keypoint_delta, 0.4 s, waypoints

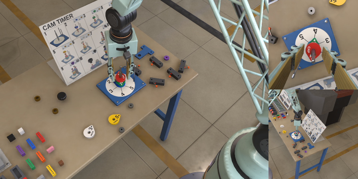R -16 971 801, 0 100 0, -97 0 -23, 58. Camera 1860, 4 80 59, 100 -5 0

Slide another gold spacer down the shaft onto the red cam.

R492407496501500498500501501
